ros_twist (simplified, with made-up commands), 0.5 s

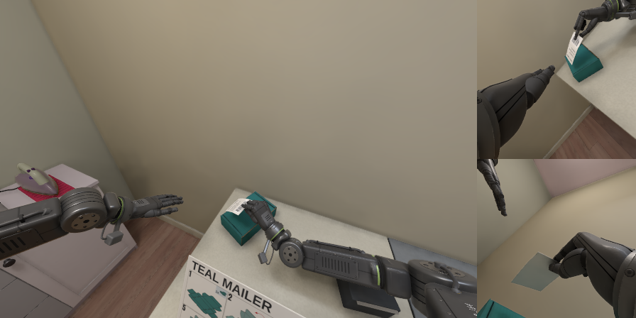R 522 -67 989, 77 52 -38, 31 21 93, 0, tips 12 35 104, 14 42 105, 5 38 52, -9 36 47, -18 35 43. L 465 204 1017, 7 -7 -99, -73 68 -10, 25, tips 46 -87 62, 23 -120 81, 4 -129 86, -14 -121 82, -33 -104 72. Base. Camera 143 -7 1452, 83 -8 -56, -10 -100 0

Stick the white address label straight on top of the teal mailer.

right_twist: {linear: {x: 0.000, y: 0.000, z: 0.000}, angular: {x: 0.00, y: 0.00, z: 0.00}}
right_gripper: {position: 0.000}
right_thumb: {thumb_x: 0.000, thumb_y: 0.000, thumb_z: 0.000}
right_index: {index_x: 0.000, index_y: 0.000, index_z: 0.000}
right_middle: {middle_x: 0.000, middle_y: 0.000, middle_z: 0.000}
right_ring: {ring_x: 0.000, ring_y: 0.000, ring_z: 0.000}
right_little: {little_x: 0.000, little_y: 0.000, little_z: 0.000}
left_twist: {linear: {x: 0.000, y: 0.000, z: 0.000}, angular: {x: 0.00, y: 0.00, z: 0.00}}
left_gripper: {position: 0.025}
left_thumb: {thumb_x: 0.000, thumb_y: 0.000, thumb_z: 0.000}
left_index: {index_x: 0.000, index_y: 0.000, index_z: 0.000}
left_middle: {middle_x: 0.000, middle_y: 0.000, middle_z: 0.000}
left_ring: {ring_x: 0.000, ring_y: 0.000, ring_z: 0.000}
left_little: {little_x: 0.000, little_y: 0.000, little_z: 0.000}
cmd_vel: {linear: {x: 0.019, y: 0.000}, angular: {z: 0.172}}
